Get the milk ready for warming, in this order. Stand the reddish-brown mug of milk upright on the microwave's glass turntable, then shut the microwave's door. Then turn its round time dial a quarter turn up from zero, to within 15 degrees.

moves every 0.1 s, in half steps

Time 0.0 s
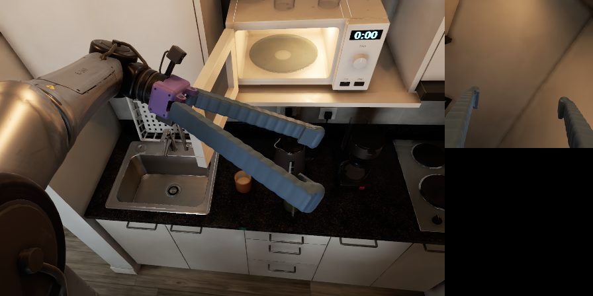C550 R528610327588529462475460412190e445546265

R500498500500500500460
R499504501503502500460
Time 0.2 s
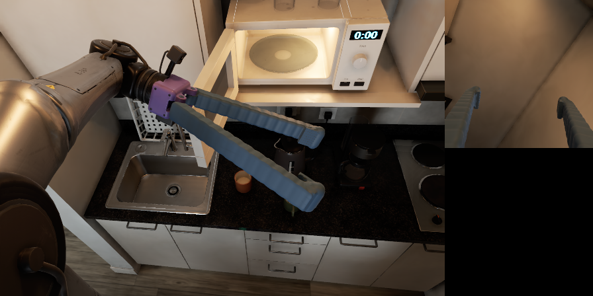C550 R528610327588529462475460412177e445546265

R497512503508506503460
R497524508514510506476
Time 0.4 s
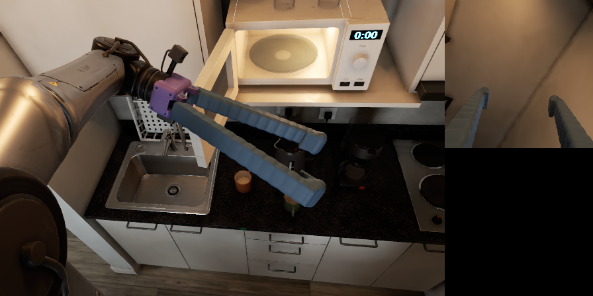C550 R528611328587531461473463411147e445546267

R494534514518516510500
R492544517523520511500
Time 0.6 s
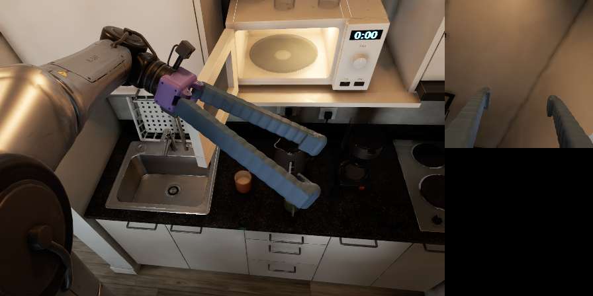C550 R527616330582538457468469411140e445547270

R492550520527522510500
R490552518527524510500
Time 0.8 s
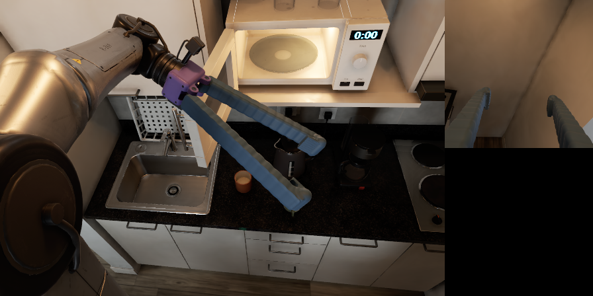C550 R526622332576546454460477411140e445547275

R490552518526524511500
R492552520526524511500
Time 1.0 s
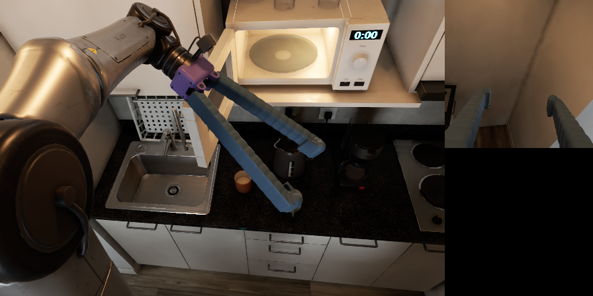C550 R525628335569553452452483414140e446547280

R492552520525526508500
R490552518525526508500
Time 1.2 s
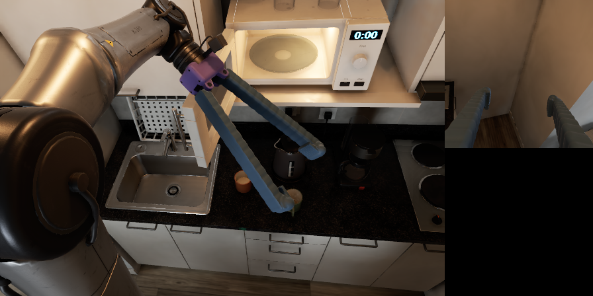C550 R524634337562560450444490418140e447548284

R489552520523526508500
R489552520523528508500
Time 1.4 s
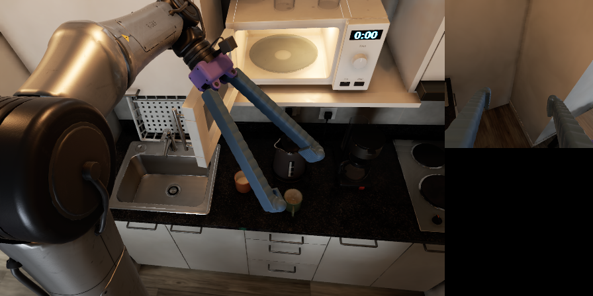C550 R523640339555566449435494424140e448549288

R490554521523530508500
R490554521521530507500
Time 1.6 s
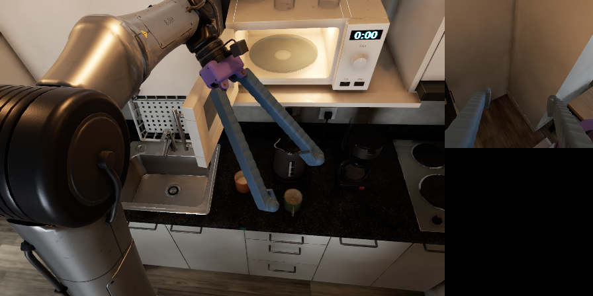C550 R522645341548571448429497430140e451549292

R489552520521530507500
R487552518521530507500
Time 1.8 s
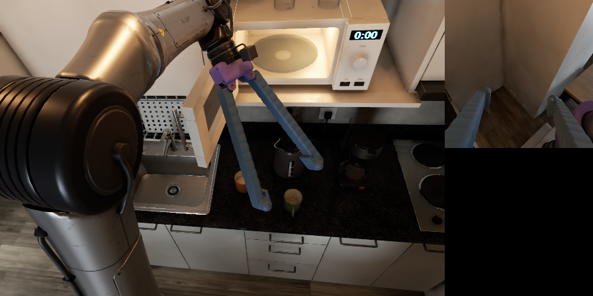C550 R521653344538577449419501441140e453550296

R489552520520532506500
R489552520517532506500
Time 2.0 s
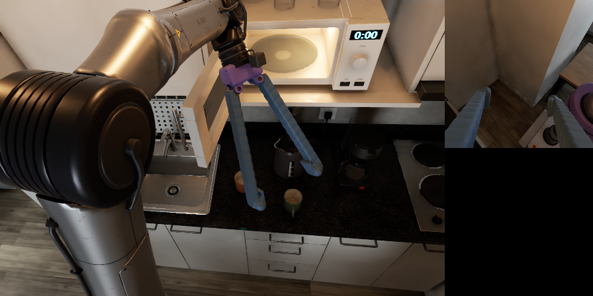C550 R519659346530581449412503452140e456551298

R489552523517532506500
R490550521517532506500
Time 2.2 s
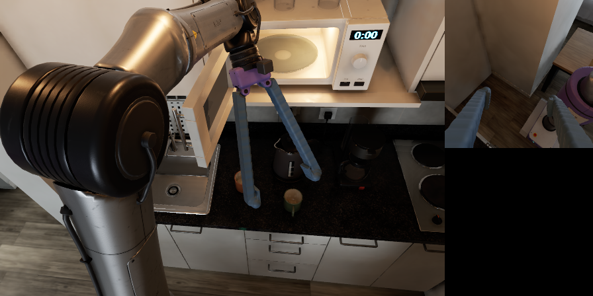C550 R518665349522584451407503464140e458552301

R489550520517534506500
R489550520517534506500
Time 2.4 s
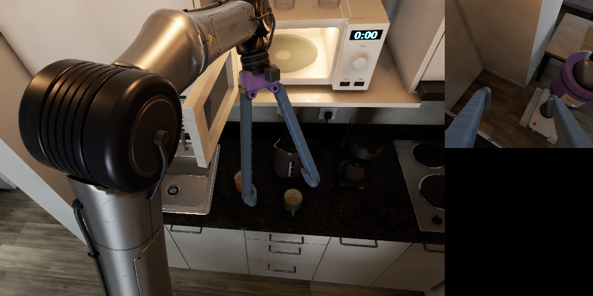C550 R517671352514587453403503477140e461553304

R490550521516534504500
R489548520514534503500
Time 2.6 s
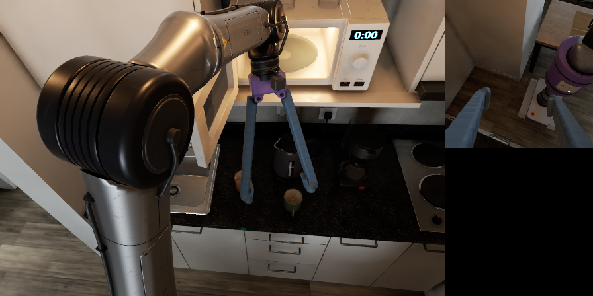C550 R516675354508589456401502487140e464554305

R489548520513536504500
R489548520513536504500
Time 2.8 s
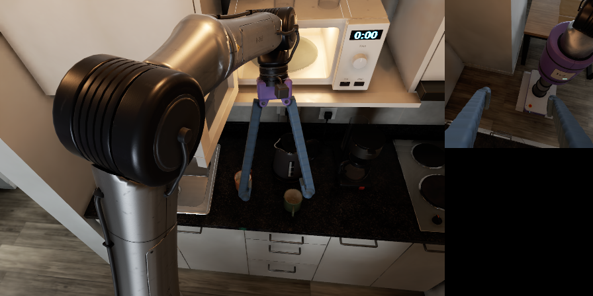C550 R515681356501591459400501501140e467555307

R492546523513534504500
R490546521511536503500
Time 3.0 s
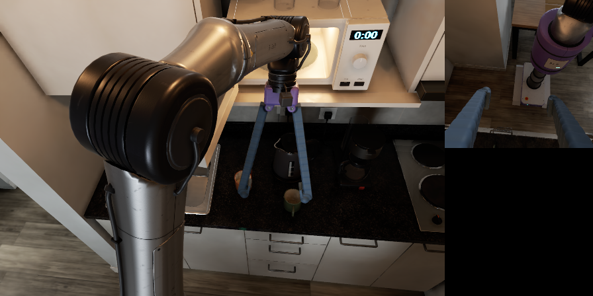C550 R514688359492593464402499518140e470556308

R489546520510536504500
R492546520510536504500
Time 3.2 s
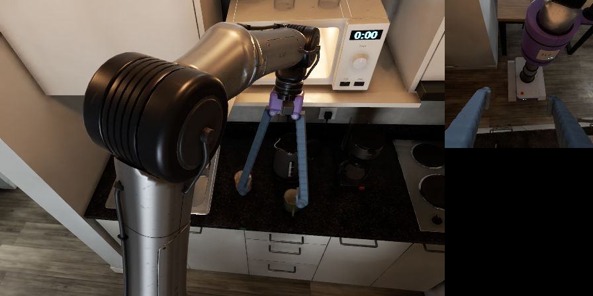C550 R513693362486594468405496531140e473557309

R493546521510536504500
R490544521509536506500
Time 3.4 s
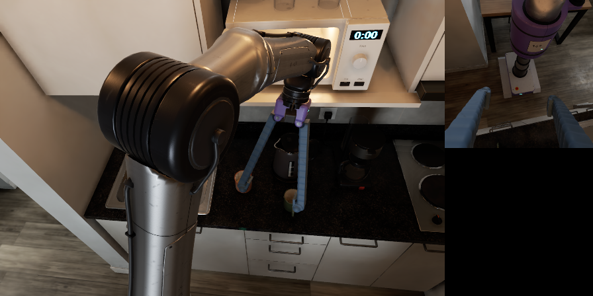C550 R512697364482594472409494541140e476558310

R489544520509536506500
R490546521509536506500
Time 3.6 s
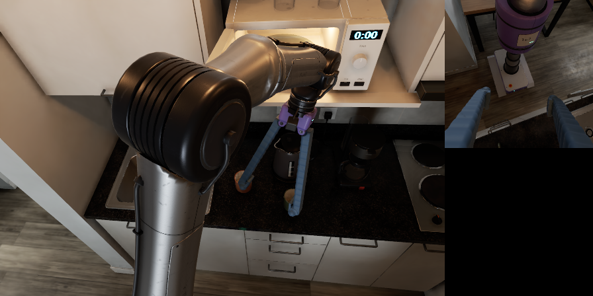C550 R511704367474594479418490556140e479559311

R490544521507538507500
R490544524507538507500
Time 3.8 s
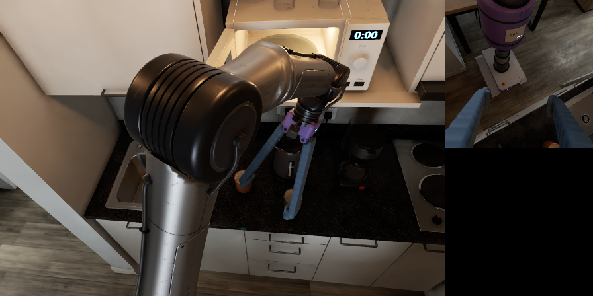C550 R510708369470594483425488565140e483560311

R492546525507536507500
R490546521506536508500
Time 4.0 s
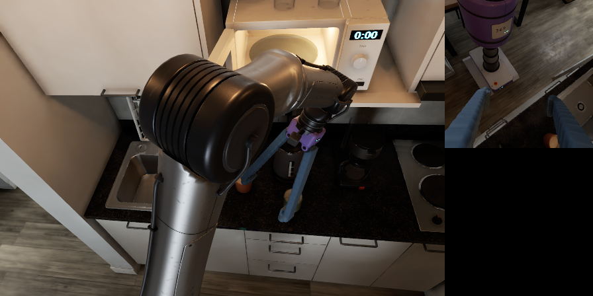C550 R509715372464593491437483576140e486561312

R490546521506536508500
R493546524506536508500
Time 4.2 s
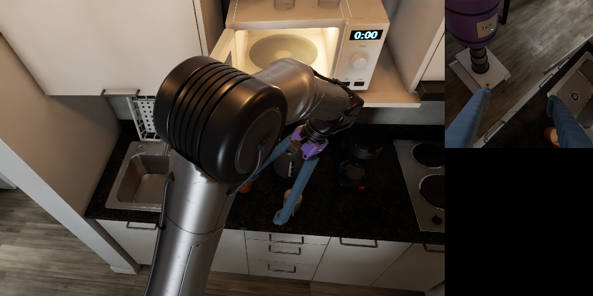C550 R508719374461592496446481582140e489563312

R490544524506536508500
R490544524506536508500
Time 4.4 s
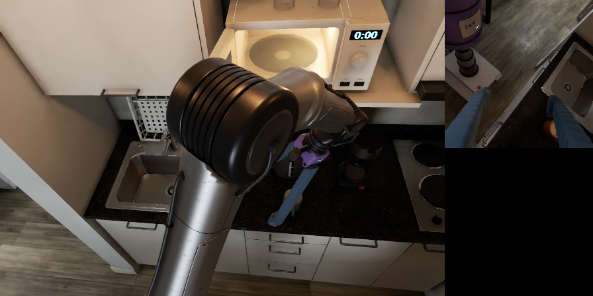C550 R507726378456590504462477590140e493564313

R492544523506536511500
R493544524506536511500
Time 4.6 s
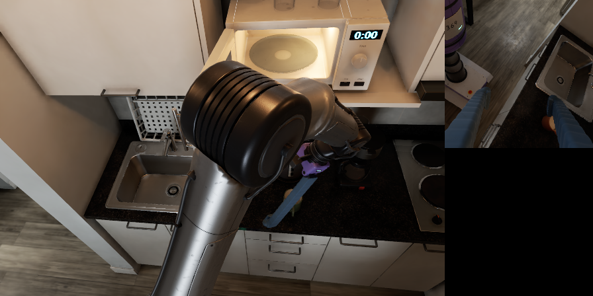C550 R506731381453587512476474594140e497566313

R493544524506536511500
R490544524504536513500
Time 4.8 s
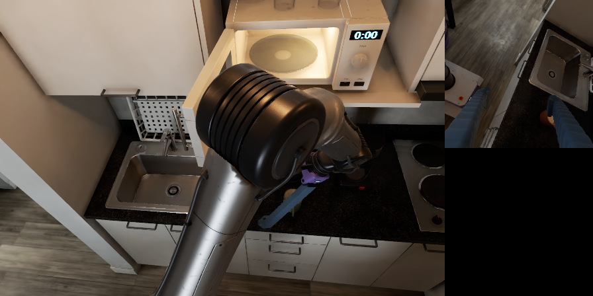C550 R505736384451585520490472595140e501568313

R492544525506536514500
R493544527506534514500
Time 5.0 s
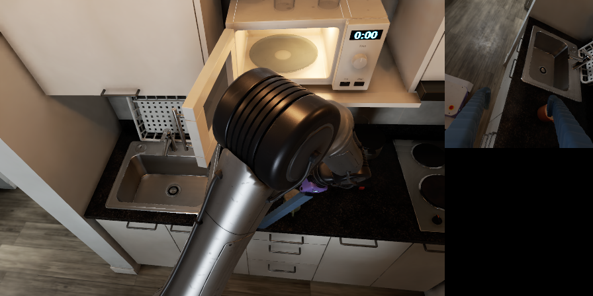C550 R504742387449581528505470595140e505570314

R493542527506534514500
R493542527504534516500
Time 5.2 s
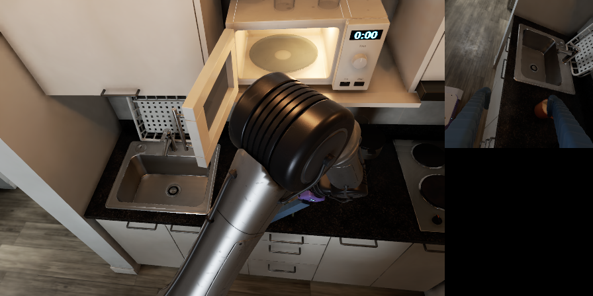C550 R503747390448578536519469593140e510573315

R494542528504534516500
R496542530504534516500
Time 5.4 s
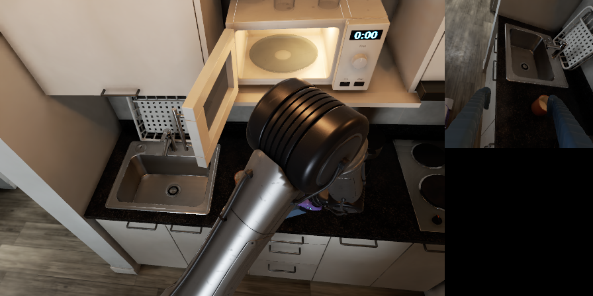C550 R503752393448574543532470590140e516577317

R492544528506534517500
R493544527506534517500
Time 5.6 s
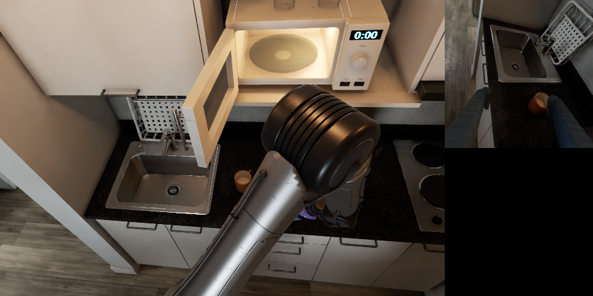C550 R502757397449569551546471584140e522582319

R494546528506534517500
R493542527504530516500
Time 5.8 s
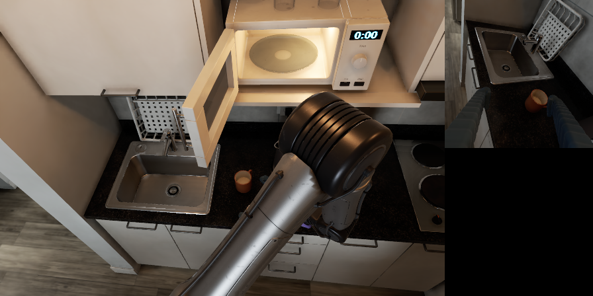C550 R501762400451565558557474577140e528588321

R493538524503528514500
R496530518503524511500
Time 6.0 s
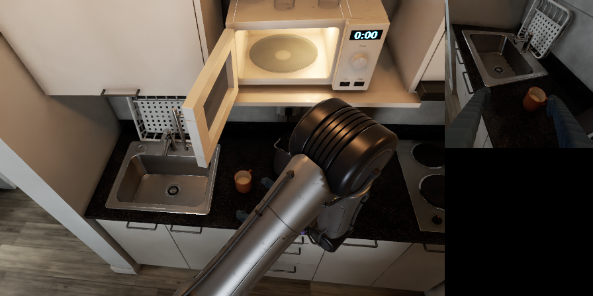C550 R501766402453563562564476573140e532594324

R496520513503518508500
R496510507
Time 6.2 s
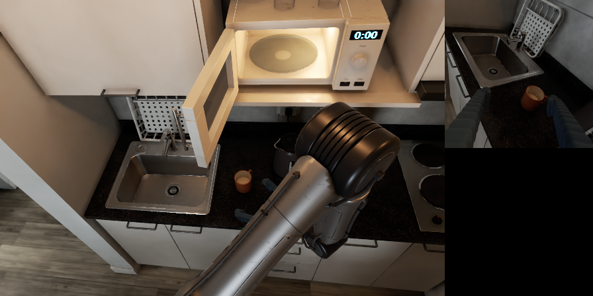C550 R500769404455560566570478568140e535598326

R499502501501504501500
hold
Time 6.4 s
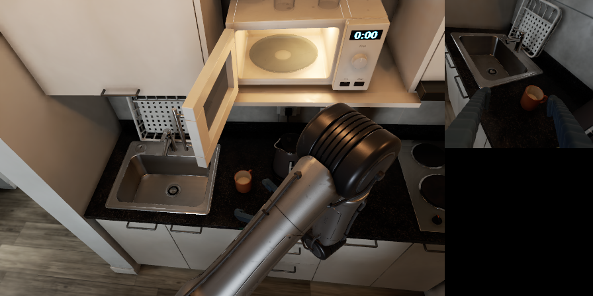C550 R500769404456559567572478566140e536599326

hold
hold
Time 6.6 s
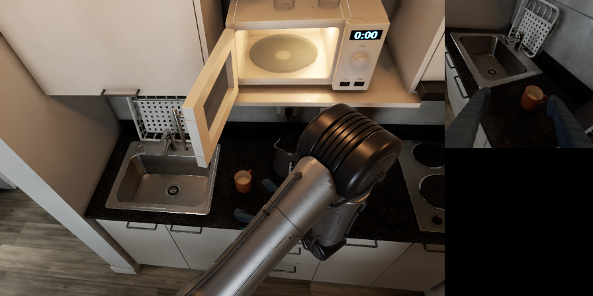C550 R500769404456559567572478566140e536599326

hold
hold
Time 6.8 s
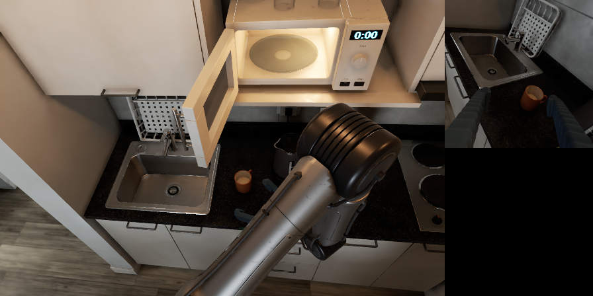C550 R500769404456559567571478566140e536599326

R499494499
hold
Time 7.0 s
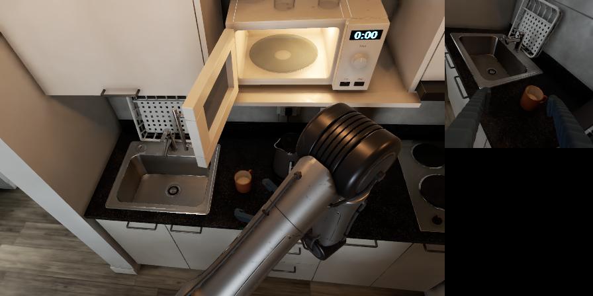C550 R500769404456559567571478566140e536599326

hold
hold
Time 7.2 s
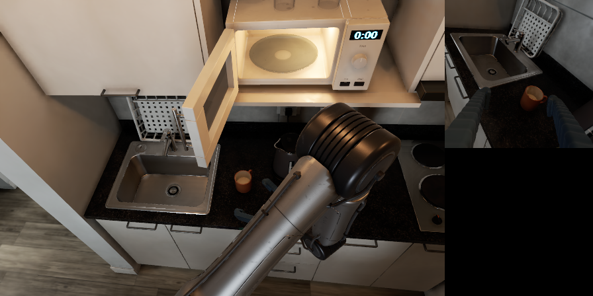C550 R500769404456560567571478566140e536599326

R497504503500504503500
R494512509503510506500
